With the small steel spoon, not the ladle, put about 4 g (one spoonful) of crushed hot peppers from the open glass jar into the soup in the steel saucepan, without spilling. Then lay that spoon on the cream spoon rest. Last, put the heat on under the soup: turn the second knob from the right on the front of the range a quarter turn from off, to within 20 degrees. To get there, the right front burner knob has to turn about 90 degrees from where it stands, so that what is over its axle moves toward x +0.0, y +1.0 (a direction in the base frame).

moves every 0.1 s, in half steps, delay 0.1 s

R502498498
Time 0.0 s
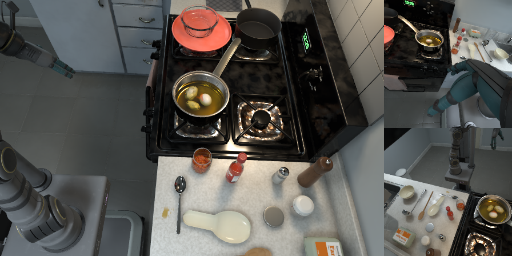C560 R417653388503589545586521454081t513490603i520589604m505590605e406640307

hold
Ri501500500
Rm501500500
Ri502500500m502500500
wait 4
R504500494m500499500
R515508487
R529520477498502498500t500502501i500498501m500498500
R550534462496504496500t500505501i500496501m500498500
R566546449494506496500t500502501m500498500
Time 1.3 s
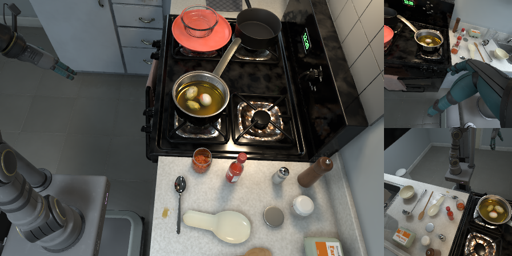C560 R418654386503589545586520453081t513490603i520589604m505589605e407639305

R579556437494508496500t500505502i500497501m500498501
R585560433494508494500t500515503i500493502m500492501
R585562433494508494500t500502500i500498500m500497500
R585562433494506494500t500508502i500496501m500496500
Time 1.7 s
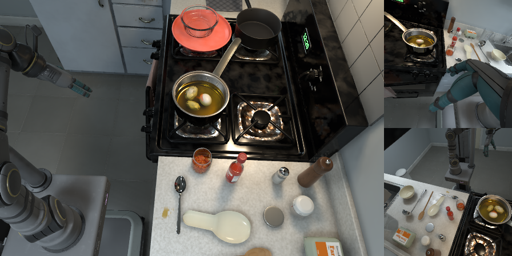C560 R431663377508590542585516449074t513497605i520584606m505585606e414638293

R585562433492508494500t500495498i500504498m500500499
R585560433492508494500t500499499i500499499m500497500e530512441
R585560433492508494500i500499499
R585562433494506494500t500502500i500499500m500497500
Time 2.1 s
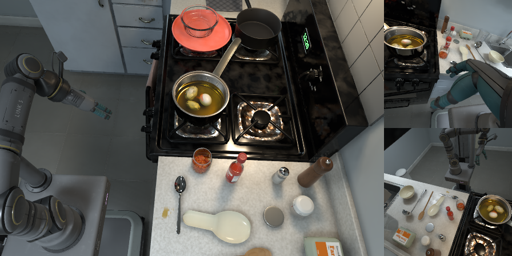C560 R445674365513591538583511445070t513499605i520582606m505581605e419640282

R585562433494508494500t500518500i500492501m500490499
R583562433494508494500t500503500i500496500m500496500
R583562435492508494500m500499500e507514462
R583562435492508494500t500500499m500497500e507512466
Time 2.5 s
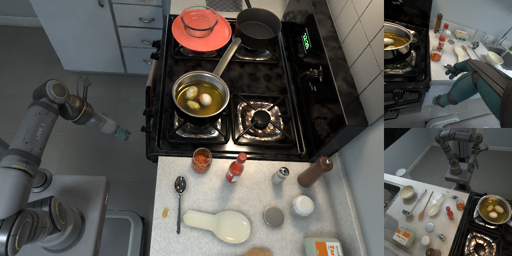C560 R460685354518592534581506441053t513509605i520576606m505574605e422642273

R585562435492508494500t501513499i500495500m500492499e505512470
R585562433494508492500t500501500i500497500m500498500e497508476
R583562435494506492500t500504500i500496500m500498500e493506484
R581558435494506494500t499494500i500499500m500502501e492502492
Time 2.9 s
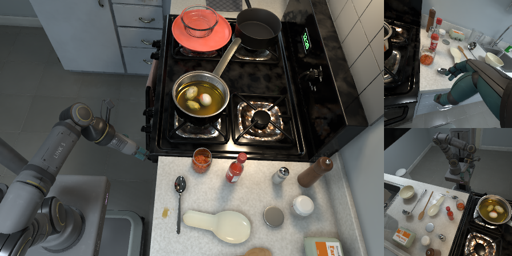C560 R475697343523593529578500438046t513512605i520573606m505570605e422644268

R576554439494506494500m500501500e492498500
R572550443494506496500e494496506
R568548447496506496500e495494514
R566544449496504496500e497492520
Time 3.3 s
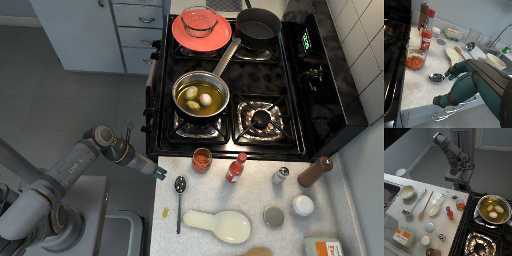C560 R488707332527593525576495435052t513507605i520572606m505571605e421644267

R564542450498504496500e497490524
R560538454496504496500e499488530
R550532462498504496500
R537522471
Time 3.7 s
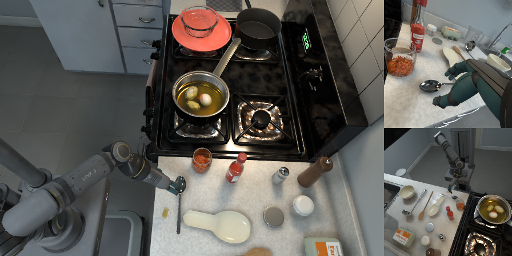C560 R499714323530593523574493433052t512507605i520572606m505572605e421643271

R521512483
hold
hold
hold
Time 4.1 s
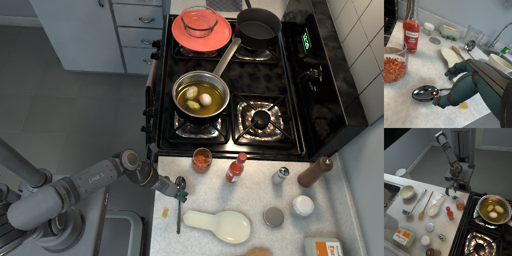C560 R504717319531592522573491433052t512507605i520572606m505572605e421642274

R502510500m500501500
R504520500500502500500t500499500i500501500
R504534502m500501500
R506540502500504502500m500501500
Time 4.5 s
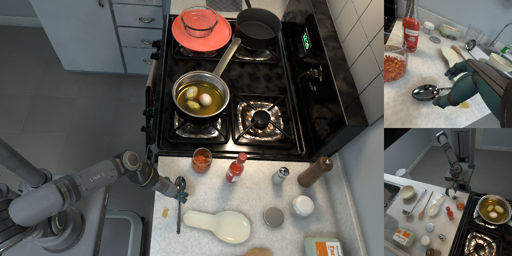C560 R505719320531592522573491432053t512506605i520572606m505572605e421641276

R504540502500506502500
R504532500502510500500
R502520498502520500500
R500510498500532500500
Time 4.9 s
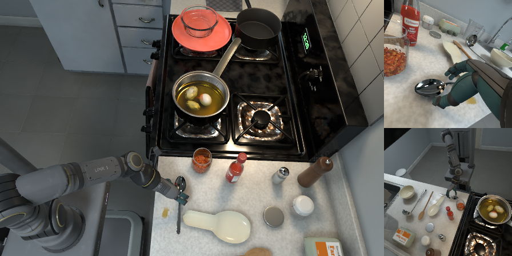C560 R505726320532593521570492429054t512506605i520573606m505573605e420639288

R500502500500540502500
R498500504498546502500
R496500504500546504500
R494500506498546506500
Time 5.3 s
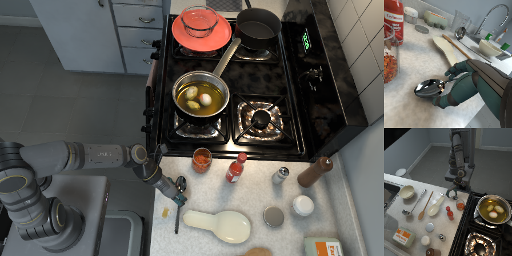C560 R505727320535593512551492414054t512506605i520573606m505573605e417640305

R494500506500546508500
R494500506500546508500
R494500506502548508500
R494500506502546508500
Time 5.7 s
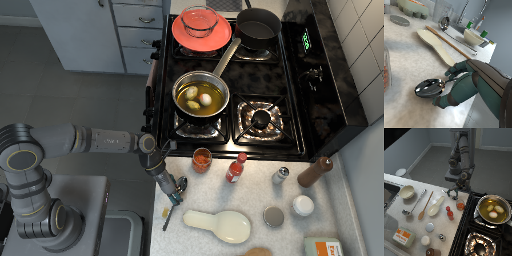C560 R504727321533594502526493404054t512506605i520573606m505573605e417644318

R494500506502546508500
R494502508502546508500
R496500508502546508500
R496500508502546506500
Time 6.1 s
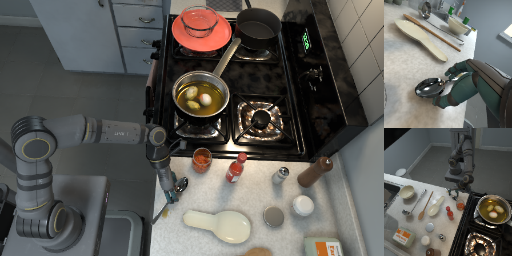C560 R502727322529596494498495400054t512506605i520573606m505573605e420648326

R498500506504546506500
R498500506504546506500
R500500506504546506500
R500500508504546506500
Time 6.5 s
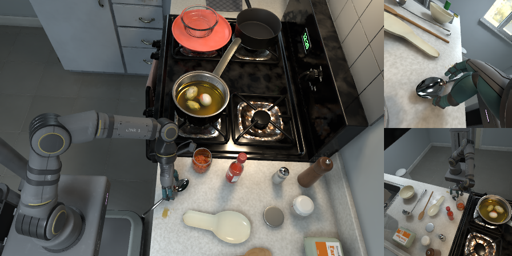C560 R501727323522597489470496405054t512506605i520573606m505573605e426654332

R500500508506546506500
R500498508506548506500
R502498506506548504500
R502500506506546504500
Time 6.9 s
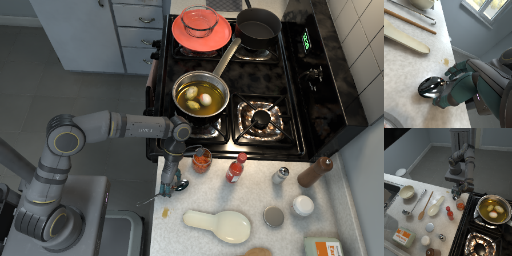C560 R501727325515598486445497417054t512506605i520573606m505573605e433659335

R502500506508546504500
R502500506508544504500
R504498506506542504500
R504496506504534504500
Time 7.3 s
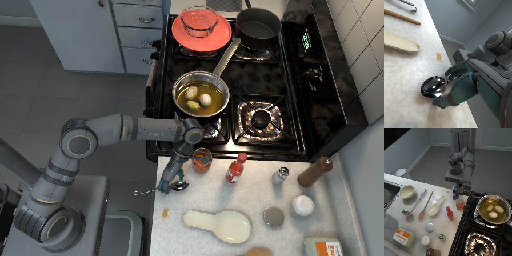C560 R501727327509599486424498435054t512506605i520573606m505573605e440663335

R504488504504518504500
R502478500504502504500t500499500i500501500
R498462498510488498500i500500499
R496448494518480493500t500501500i500499500m500498500
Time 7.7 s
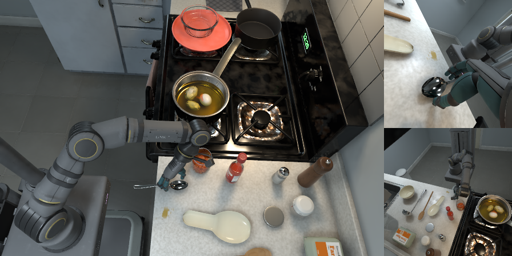C560 R501725328505599487418497443055t512506605i520573606m505573605e444665334

R490444492527476485500t501504500
R484448487531476481500t501515499i500494500m500492499
R480456487533476479500t500503500i500496500m500497500
R479460485535476479500t500506500i500496500m500496500
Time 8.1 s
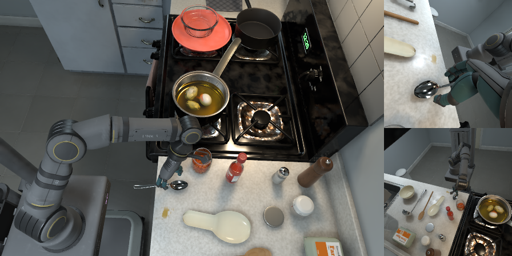C560 R500716327515599504427514433043t513513605i520570605m505568605e437655329

R477462485535474481500t501517497i499489499m500490499
R477464485535474481500t500501500i500496500m500496500
R477468485535474481500t500506499i500495500m500496500
R479472483535476479500t499493501i501501500m500502501
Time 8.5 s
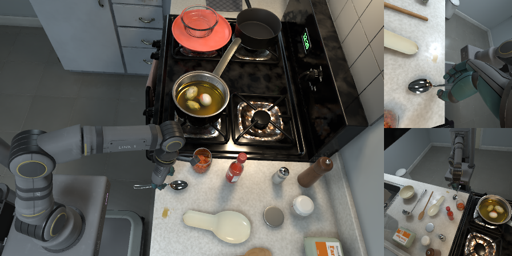C560 R496709326524593528441537428029t513521604i519562605m505562605e425644314

R477482483535476479500
R475492483535476479500m500501500
R473502485535474479500
R473508485535476479500m500499500e471520359
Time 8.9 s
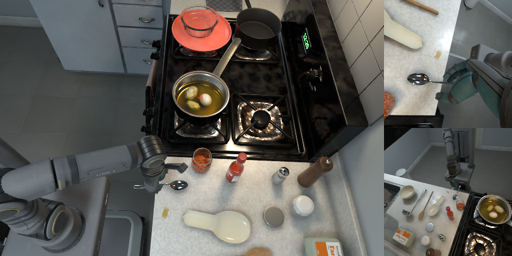C560 R492706324529581550458558431034t512516605i520563605m505563605e418639291

R475510485535476479500
R475512485535476481500t500501500i500499500
R475512483535474481500
R475512485535474481500
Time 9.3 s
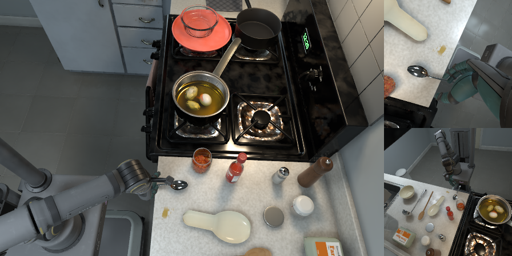C560 R487708322529565570476576440034t512516605i520562605m505562605e412643268

R475512485535474479500
R475514485535476479500t500501500i500501500e463566415
R477514485535476479500i500499500m500499500
R476514487535476479500i500501500
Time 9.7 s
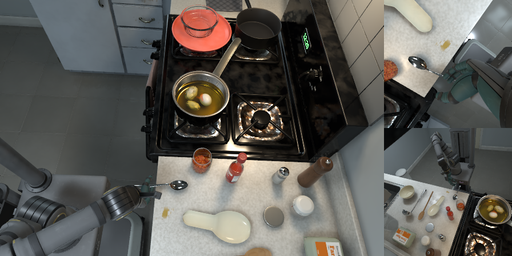C560 R482709320524545586495589455033t513517605i520562605m505562605e405652252

R476512487535476479500i500499500
R476512489535476481500
R480510489529478485500
R486510491523484487500
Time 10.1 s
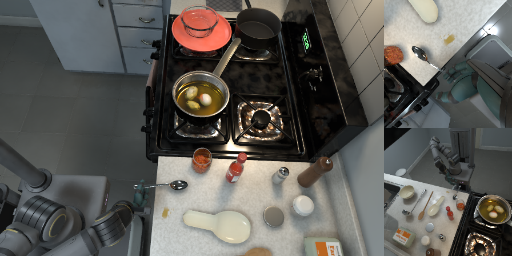C560 R478711318515522596511596476031t513517605i520561605m505561605e399666240

R492506496512490492500
hold
hold
hold
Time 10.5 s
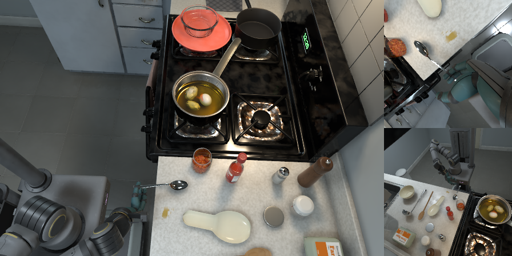C560 R476712318510514598517597484031t513517605i520561605m505561605e397674236

hold
hold
R502500498e502506496
R504500498
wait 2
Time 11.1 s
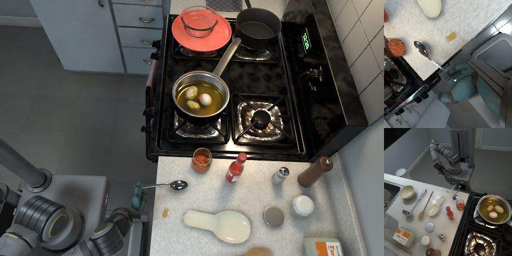C560 R476712318510514598517597484031t513517605i520561605m505561605e397674235

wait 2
R500510500e498510500
R500526500e498528500
R502546500e498544500
R502558500e500554500
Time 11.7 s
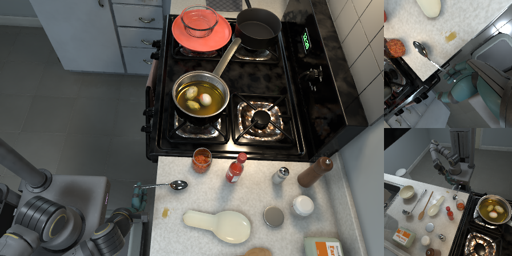C560 R476713318510515598517597484031t513517605i520561605m505561605e398676235

R502564500e500554500
R502560500e500554500
R502548498e498554500
R502530498e498544500
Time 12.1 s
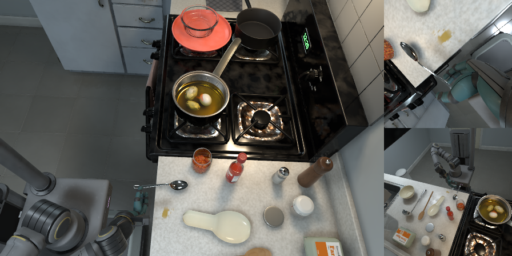C560 R476724318510515598517597484031t513517605i520561605m505561605e398685235

hold
hold
hold
hold
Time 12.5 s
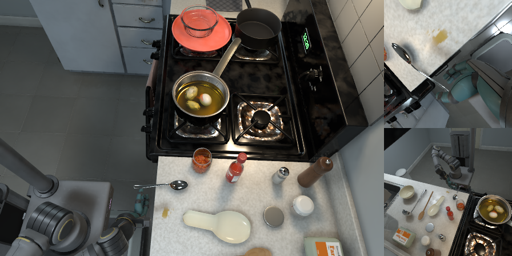C560 R476728318510515598517597484031t513517605i520561605m505561605e397691235

hold
R500504506492500500500t500501500i500501500
R498506510482500499500t500506499i500498500m500497499
R493510516472500499500t500502500m500498500
R493512518466502501500t501507499i500497500m500497499
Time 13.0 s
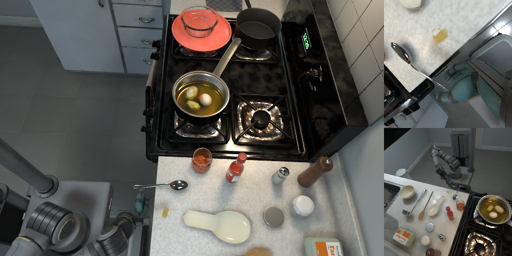C560 R476728318510518598517597480030t513519605i520561605m505561605e398688237

R493514520468502501500t502518495i499492498m500492497
R497512520474500501500t500502500i500496500m500497500e517456529
R499510520486500499500t500504499m500498500
R501508520t499493502i500502501m500502502
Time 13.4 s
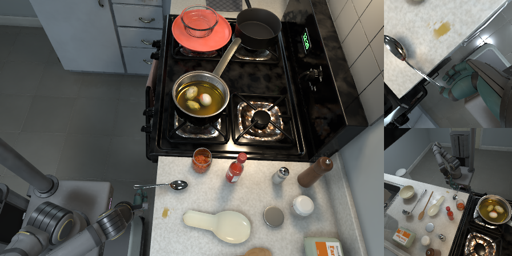C560 R475731321511537592516591462011t514531602i520555604m505554603e400679243

R503508518498500500500t500499500i499500500m500500501
R503508514t501509498i499495499m500495499
R504504508t500499500i501500500m500499500
Rt500507498i500496499m500496498
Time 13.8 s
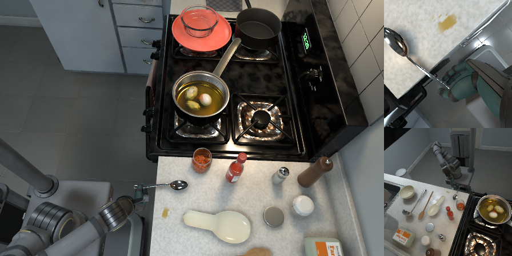C560 R475733325510540591517590459014t513528603i519555605m505555605e403676245

R500500500t499493502i501501501m500502501
Rt499497502i500500501m500499501
Rt499499502i500498501m500498502
Ri500495500m500496500
Rt500505500i500494500m500495500
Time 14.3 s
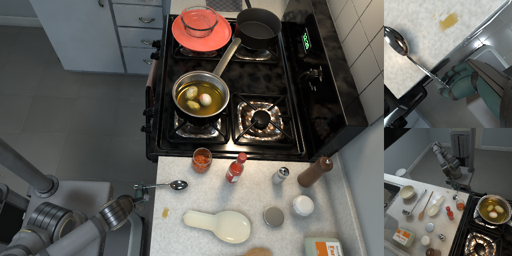C560 R475733325510539591517590459012t513528605i520552606m505552606e403675245

Rt500505500i500494500m500495500
Rt500505500i500494500m500495500
Rt500505500i500494500m500495500
Rt500502499i500498499m500499499
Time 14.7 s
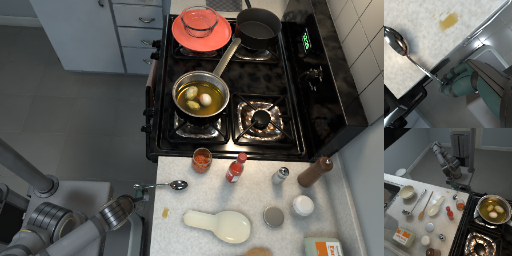C560 R475733325510539591517590459001t513533605i520546606m505547606e403675245

Rt502517493i498492496m499493496
Rt504531482i496485491m499486491
Rt507538473i495480487m498481487
Rt507536475
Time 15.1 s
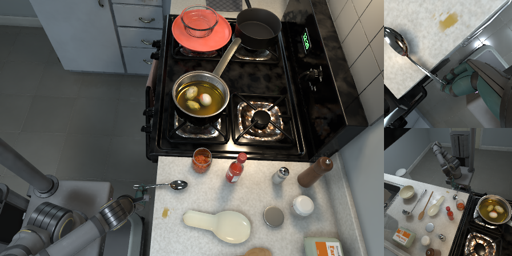C560 R475733325510539591517590459000t512536604i518544605m504545605e403675245

hold
hold
hold
R502492500t505530482i497483492m498484491
R502484500t504523488i497486494m498487493
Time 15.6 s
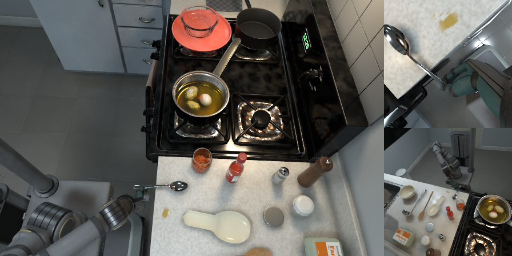C560 R475733325510539591517590459000t512537603i519545605m506546605e403675245

R502468500t503517492i498490496m499490495
R504452500502502502500t502513494i499491496m498492495e496506494
R506430498504504506500t501511496i500492497m497493497e498506494
R508414498506506508500t501510496i500492497m498494497e504504496
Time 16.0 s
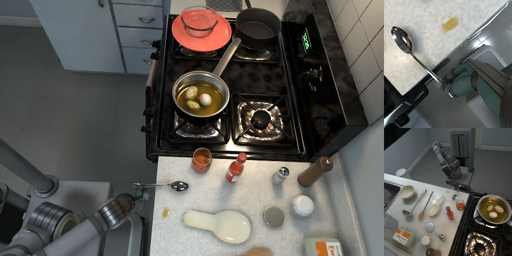C560 R475728325511539591516590459000t513536604i519546606m506545605e402676245

R510402500508506512500t500509497i499493497m500496498e508496502
R514398505509508514500t500509497m500498499e516488509
R518402513511510518500t499508497i498494498e525480515
R523408521513512523500m500498499e535474521
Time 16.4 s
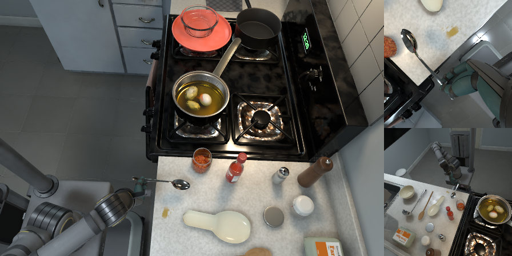C560 R477712325512537592509592462000t514535604i520546606m505544604e403675245

R529420535517514527500t499507497i499493497
R534428545519516531500i499492497m500498499
R536434551521518531500
R538436554521520533500t499507498i498494498e548470544
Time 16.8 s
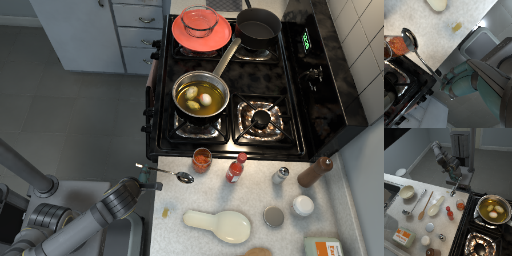C560 R481697330514530594492595470000t513534604i520546606m505544605e410670250

R538438552521520533500i498494498m500499500e548474544
R538438552521520535500e548476546
R538444544519518535500e544480544
R539452536519518535500
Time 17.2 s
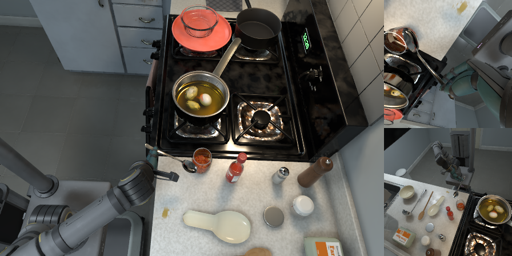C560 R488686340520523595469594484000t513534604i520546606m505545605e419665258

R539464524519516537500
R539470516519514537500
R540476508519512539500
R542478506517512539500
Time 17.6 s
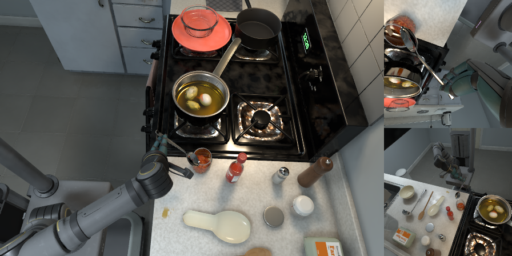C560 R494679345525517595448586498000t513534604i520546606m505545605e427663265

R542478506517512539500
R542478508517512537500
R540478508519512537500
R542478506519512539500
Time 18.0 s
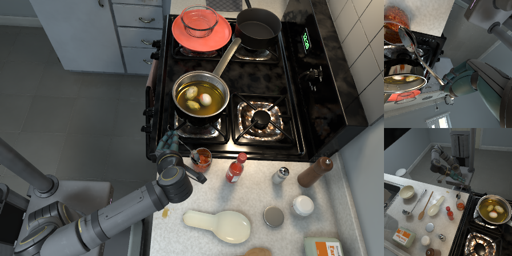C560 R501675347528514595430571510000t513534604i520546606m505545605e436665268

R542478506519512539500
R542480506517512539500e537514523
R540482508517512539500e522496545
R538482507515512537500e509480568
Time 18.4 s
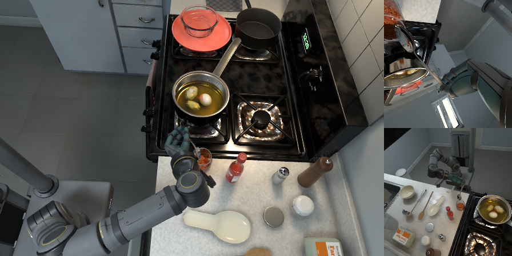C560 R509671348532511594417551522000t513534604i520546606m505545605e445669269

R530484507513510531500e503478570
R522484503511508520500e500482562
R514488499e498490540
Rt499506498m500497498
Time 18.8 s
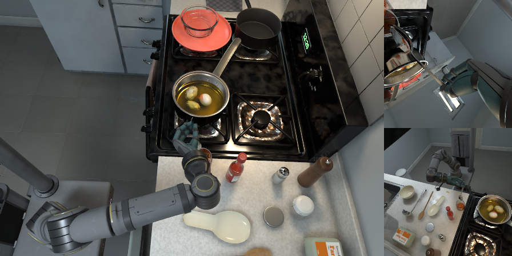C560 R514668349535510593410532530000t513534604i520545606m505546605e446666280

hold
R500500498
hold
R500500500500502500500
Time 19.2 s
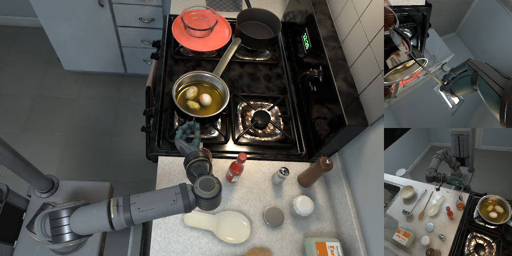C560 R515667349536509593410530532000t512534604i520545606m506545605e446665283

R500508502502506500500
R498518504502514498500
R498534506504520498500e456478492
R498544504504524498500e454478488
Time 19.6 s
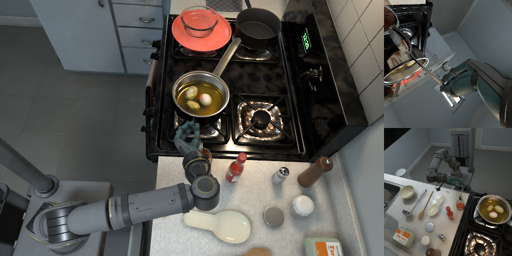C560 R515669350539508592411530535000t512534604i520545606m506545605e444664283

R504552500506520504500e473490481
R508554496508514508500e491500478
R508550494508506512500
R508546494508502512500
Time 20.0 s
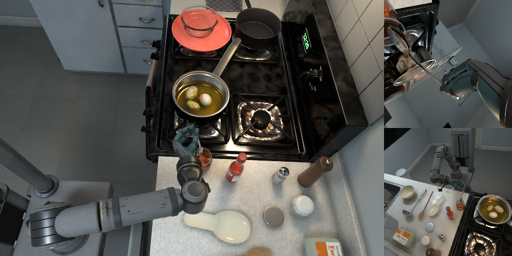C560 R516677350550506586416527547000t512534604i520545605m506545605e438662280

R506540494506500510500
R506540496506500508500
R502536498502500504500
R500532500498500498500
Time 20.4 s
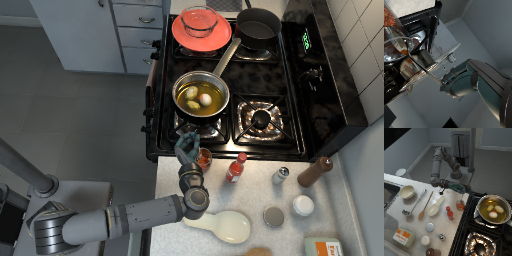C560 R517685349550505586415520549000t512534604i520545605m506546605e441664277

R494524502490500488500
R492518504487500479500
R488512506481500471500
R488508508479500469500
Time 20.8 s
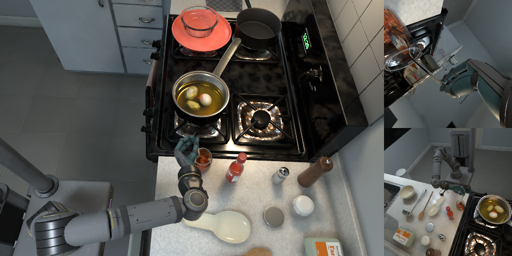C560 R517690350551506586416526548000t512534604i520545605m506546605e440663277

R486508507477500467500
R486510509477500467500
R486514509477500465500
R486514509477500465500e459480536
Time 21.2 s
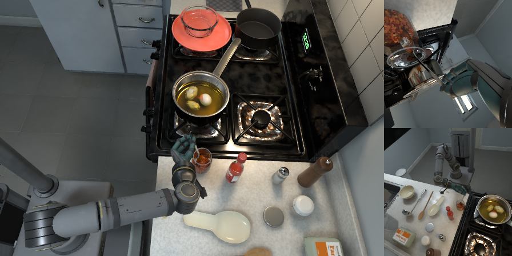C560 R514692351552507585423547543000t512534604i520545606m505545605e435660281

R484516509477500465500m500499500e456482540
R484516509477500467500e456484542
R484514509479500467500
R484510509479500467500
